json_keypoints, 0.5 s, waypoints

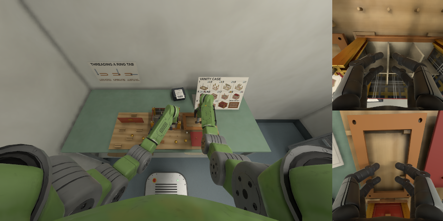R 565 -267 63, 0 0 -100, -100 0 0, 34, tips 19 -25 147, 18 25 147, -18 25 146, -18 -25 146. L 532 -33 83, 26 0 -97, 1 100 0, 18, tips 18 17 146, 18 -17 146, -18 -17 147, -18 17 147. Base. Head 0 56. Camera 106 -1 880, 56 0 -83, 0 -100 0
{"right": {"points": [565.4, -266.9, 183.1, 591.7, -267.4, 63.0, 538.0, -267.3, 63.3], "thumb": [18.5, -24.9, 146.7], "index": [18.4, 24.9, 146.6], "middle": [-18.4, 25.1, 146.4], "ring": [-18.4, -25.0, 146.5]}, "left": {"points": [501.2, -33.0, 199.1, 532.4, -14.5, 83.1, 532.0, -52.2, 83.2], "thumb": [18.4, 17.0, 146.0], "index": [18.4, -16.7, 146.4], "middle": [-18.4, -17.0, 146.9], "ring": [-18.4, 17.4, 146.7]}, "base": [0.0, 0.0, 0.000], "head": [0.001, 0.978]}

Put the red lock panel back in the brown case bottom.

{"right": {"points": [565.0, -266.8, 183.4, 591.4, -267.4, 63.3, 537.8, -267.3, 63.5], "thumb": [18.5, -25.2, 146.0], "index": [18.4, 24.8, 146.0], "middle": [-18.4, 24.9, 146.3], "ring": [-18.4, -25.1, 146.5]}, "left": {"points": [509.7, 54.0, 268.4, 543.3, 64.6, 152.1, 530.3, 28.1, 151.5], "thumb": [18.4, 17.9, 146.3], "index": [18.4, -17.7, 146.4], "middle": [-18.4, -17.2, 146.5], "ring": [-18.4, 17.3, 146.7]}, "base": [-0.1, 0.0, 0.000], "head": [0.003, 0.978]}
